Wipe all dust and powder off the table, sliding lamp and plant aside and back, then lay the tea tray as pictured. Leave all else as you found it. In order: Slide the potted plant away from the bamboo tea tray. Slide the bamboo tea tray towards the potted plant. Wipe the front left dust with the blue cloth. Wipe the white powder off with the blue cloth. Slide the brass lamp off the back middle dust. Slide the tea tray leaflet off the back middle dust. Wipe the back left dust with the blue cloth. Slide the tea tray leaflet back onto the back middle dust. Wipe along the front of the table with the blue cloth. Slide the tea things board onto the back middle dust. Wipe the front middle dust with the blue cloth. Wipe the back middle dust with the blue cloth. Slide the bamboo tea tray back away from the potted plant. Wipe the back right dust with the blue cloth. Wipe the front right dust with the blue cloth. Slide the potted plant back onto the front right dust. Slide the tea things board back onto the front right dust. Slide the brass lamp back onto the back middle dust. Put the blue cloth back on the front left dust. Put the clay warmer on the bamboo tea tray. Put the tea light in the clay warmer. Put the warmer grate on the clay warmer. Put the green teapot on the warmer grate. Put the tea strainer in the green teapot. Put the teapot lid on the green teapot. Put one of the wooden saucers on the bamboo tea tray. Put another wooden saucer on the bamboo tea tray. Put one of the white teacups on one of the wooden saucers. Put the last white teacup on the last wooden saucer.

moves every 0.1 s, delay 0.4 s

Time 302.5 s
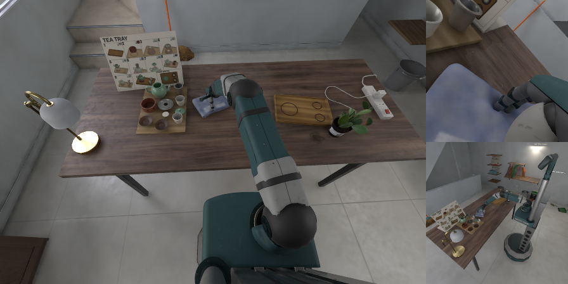C560 R496706439501600498476502597094t516492623i521596626m504606626e523597346 E500560

R485481464500496500500i500510498m501497500
R480490454500495500500i500510497
R477495448500494500500i500506498
R477495447500493500500i500503499
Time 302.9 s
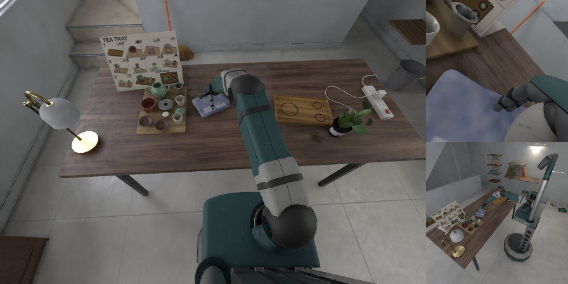C560 R495698435501600497475503597096t515490623i521594627m503610625e522587343 E500560

R477495447500493500500
R476496447500493500500
R476496446500492500500
R476496446500492500500
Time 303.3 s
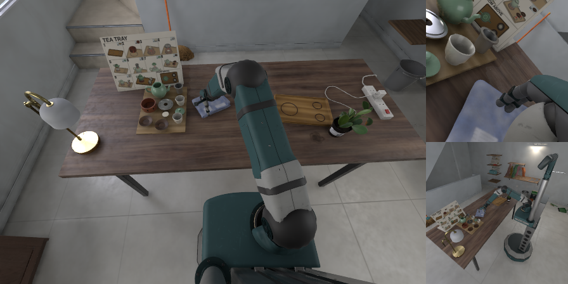C560 R487693416501600498467502595096t516488623i521605624m504607625e518572335 E500560

R476496447500491500500
R475496447500491500500
R475496447499491500500
R476496448499490500500
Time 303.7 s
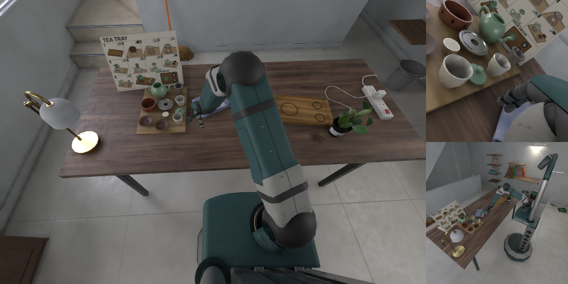C560 R478691394501600500457501590096t516488623i521606624m504607625e513563326 E500560

R480497456500491500500
R485497468500494501500
R490498482500497501500
R495500492
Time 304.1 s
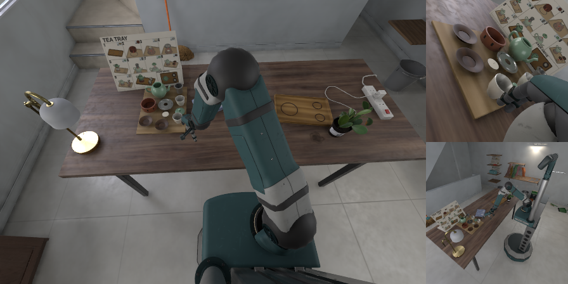C560 R469690375500600500447500585096t516488623i521606624m504607625e508558319 E500560

hold
hold
hold
hold
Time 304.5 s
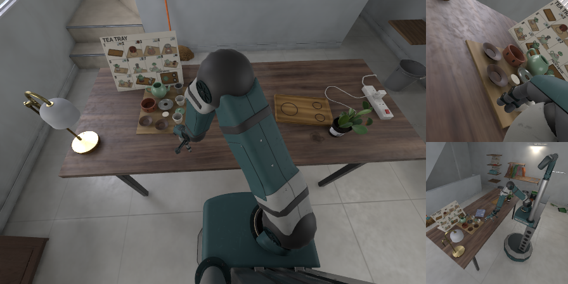C560 R463688361500600501439499579096t516488623i521606624m504607625e505555313 E500560

hold
B501500497
B505500489
B511500478
R501500502 B517500466
B521499455
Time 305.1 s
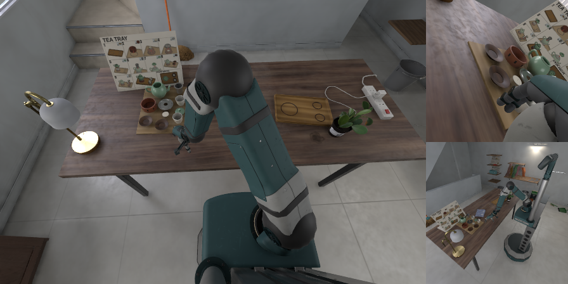C560 R463689360499600500439500579096t516488623i521606624m504607625e505555313 E500560

B526499445
R501500500 B530498438
B533498432
B535498426
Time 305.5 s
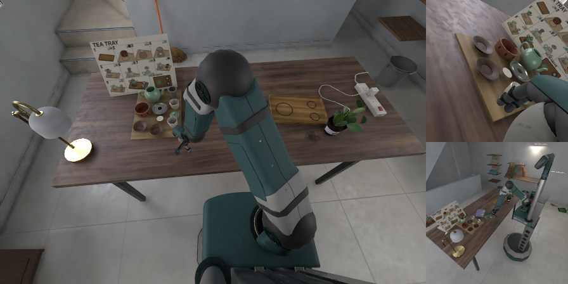C560 R463689361500600500439499579096t516488623i521606624m504607625e506555315 E500560

B537497422
R501500501 B539497419
B540497419
B539497421
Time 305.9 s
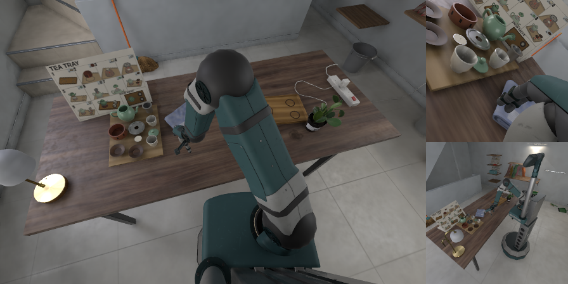C560 R463689360500600500439500579096t516488623i521606624m504607625e507555316 E500560

B537497423
B535497428
B532498434
B529498442
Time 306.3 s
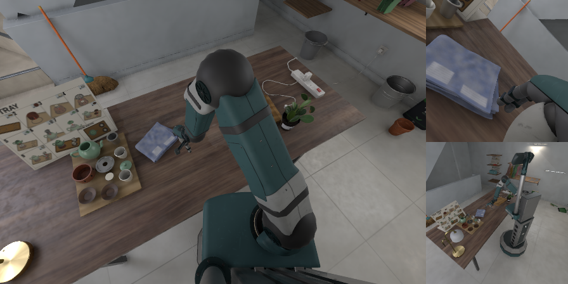C560 R463689360500600500439500579096t516488623i521606624m504607625e507555316 E500560

R500499499 B524498450
B520499459
R500500499 B515499470
B510499480
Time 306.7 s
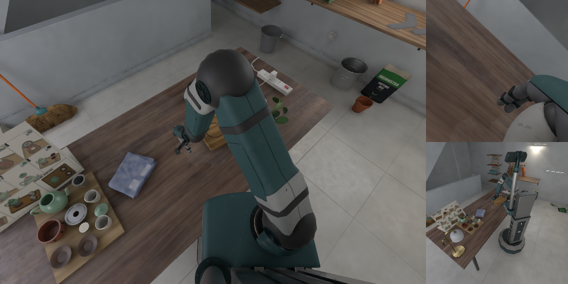C560 R463689360500600500439500579096t516488623i521606624m504607625e506555315 E500560

B504499490
R499499499
hold
hold
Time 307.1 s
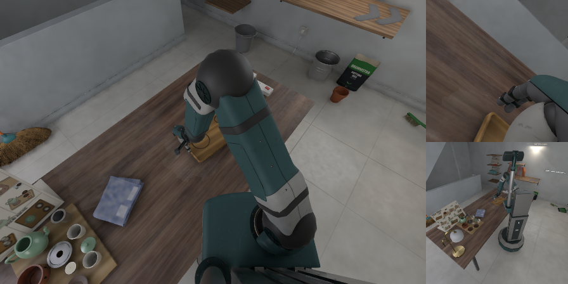C560 R463689360500600500439500579096t516488623i521606624m504607625e505555314 E500560

hold
B500500500
hold
B501500502
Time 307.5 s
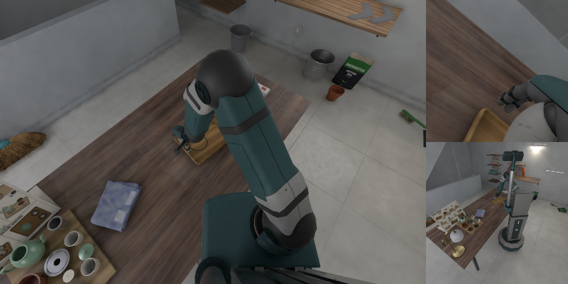C560 R463689360500600500439500579096t516488623i521606624m504607625e504555313 E500560

B504500509
B510500523
R499500500 B517501539
B524501554
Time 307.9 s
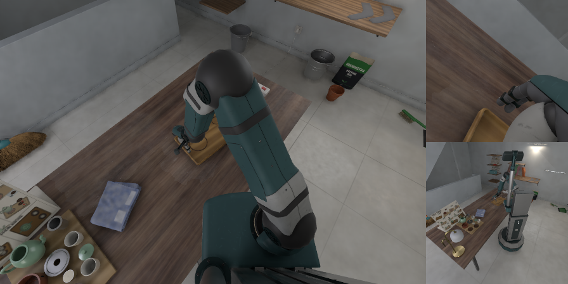C560 R463689360499600500439500579096t516488623i521606624m504607625e504555313 E500560

R499500500 B529502564
R499500500500500500500 B532502572
B534503577
B534503578
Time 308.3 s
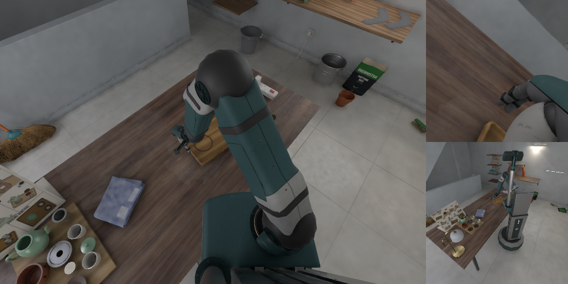C560 R462689360499600500439499579096t516488623i521606624m504607625e504555313 E500560

B533503575
B530502567
B526502557
R501500499 B521502545
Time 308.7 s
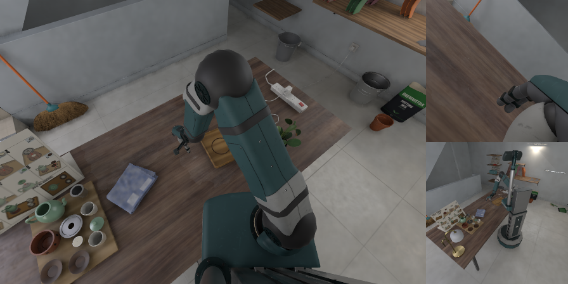C560 R462689360499600500438499579096t516488623i521606624m504607625e504555313 E500560

B515501531
R501500500 B507501514
hold
R501499500 B501501500
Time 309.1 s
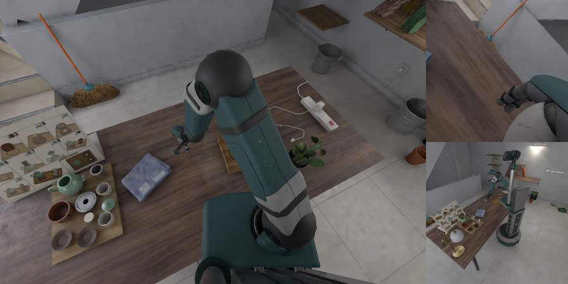C560 R462689360499600500439500579096t516488623i521606624m504607625e504555313 E500560

B502501502
B502501505
B502501506
B503501508
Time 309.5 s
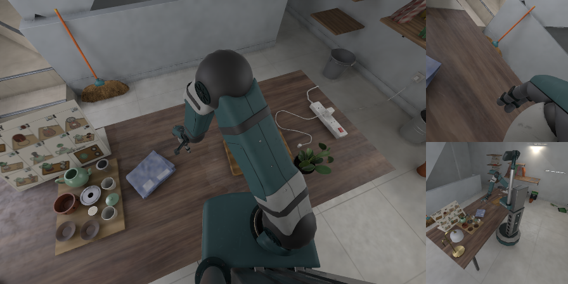C560 R463689360499600500439499579096t516488623i521606624m504607625e504555314 E500560

R500500500 B505501509
B505501511
B506501511
B506501512
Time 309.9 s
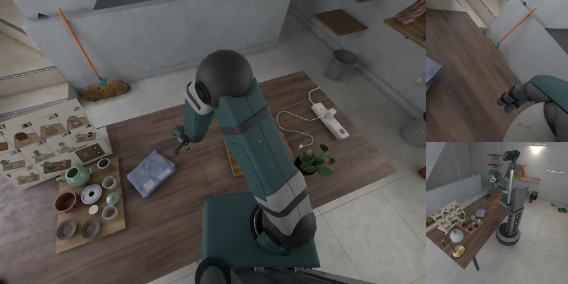C560 R463689360499600500439499579096t516488623i521606624m504607625e504555313 E500560

B506501513
B507501515
B507501516
B508501516
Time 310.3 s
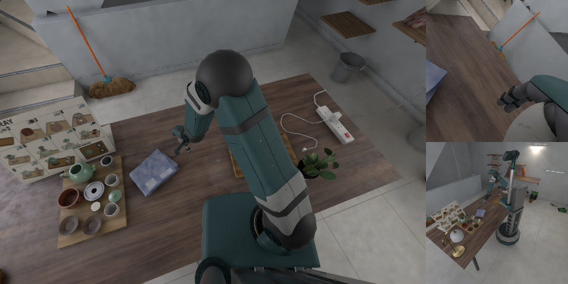C560 R463689360499600500439499579096t516488623i521606624m504607625e504555313 E500560

B508501516
B508501517
B508501517
B508501517
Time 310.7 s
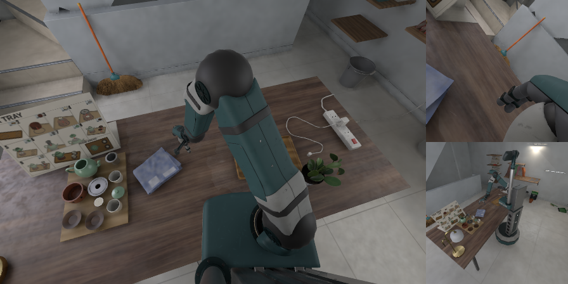C560 R463689360499600500439499579096t516488623i521606624m504607625e505555313 E500560

B508501517
B508501517
B508501518
B508501517
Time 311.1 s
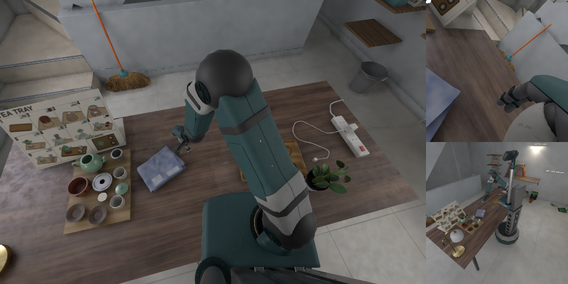C560 R463689360499600500439499579096t516488623i521606624m504607625e505555313 E500560

B508501516
B507501515
B507501515
B507501515
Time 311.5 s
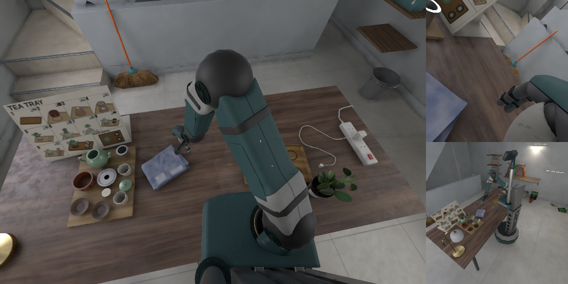C560 R463689360499600500439499579096t516488623i521606624m504607625e504555313 E500560

B506501514
B505501512
B505501511
B505501510
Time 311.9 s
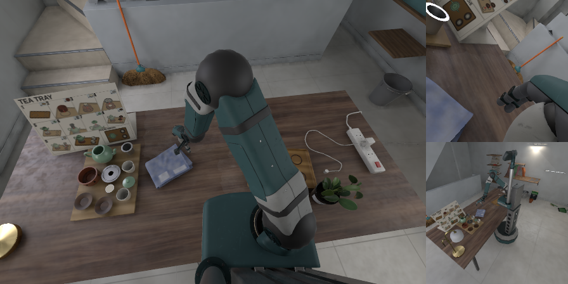C560 R463689360499600500439499579096t516488623i521606624m504607625e504555313 E500560

B504501509
B503501507
B502501506
B502501505
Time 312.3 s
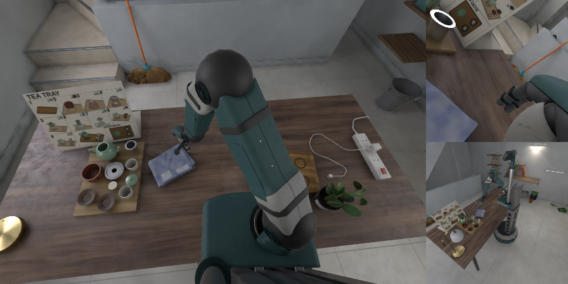C560 R463689360499600500439499579096t516488623i521606624m504607625e504555313 E500560

hold
hold
hold
B500500500
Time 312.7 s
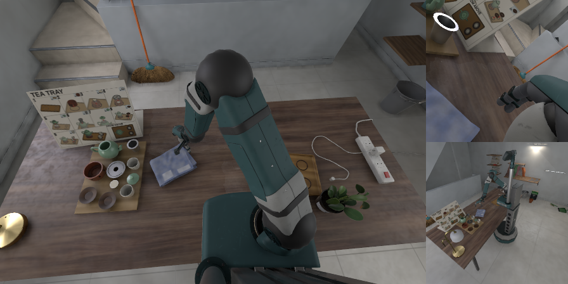C560 R463689360499600500439499579096t516488623i521606624m504607625e504555313 E500560

hold
hold
hold
hold
hold
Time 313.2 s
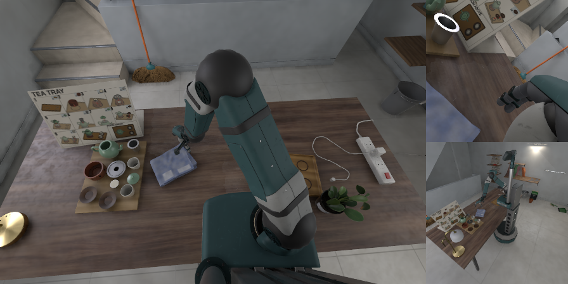C560 R463689360499600500439499579096t516488623i521606624m504607625e504555313 E500560

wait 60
R499500499
R495500492500498500500
R490501483501495500500
R483502473501493501500
R478502467501491501500
R477502465501490501500
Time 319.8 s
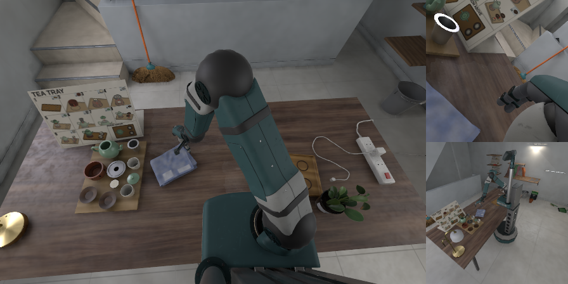C560 R462689360499600500439499579096t516488623i521606624m504607625e504555313 E500560

R478502466501491501500
R483502473500493501500
R488501482500495501500
R493500490
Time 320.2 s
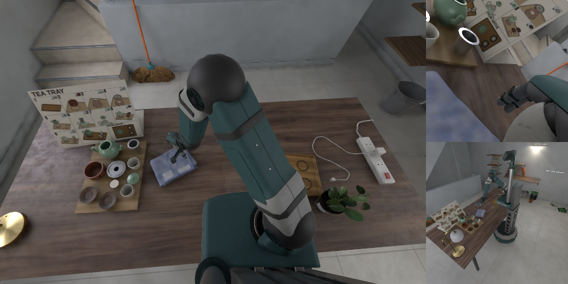C560 R456689350499600502431498573096t516488623i521606624m504607625e500554309 E500560

hold
hold
hold
hold
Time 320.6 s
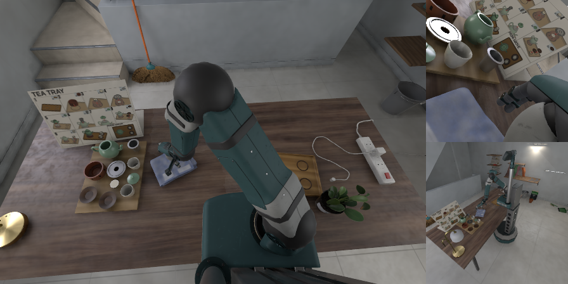C560 R449690340497600503424496565096t516488623i521606624m504607625e496555305 E500560

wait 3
R500502500500500499500
R500513502498500497500
R500524504496501496500
R500529504497501497500
R501528503498500498500
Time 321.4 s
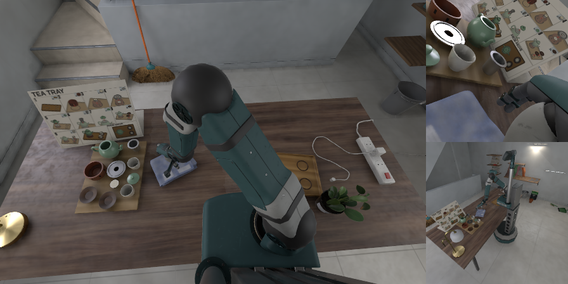C560 R448690339497600502424496564096t516488623i521606624m504607625e495555304 E500560

R501524501
R499519502
R489511509500500500500
R479504519
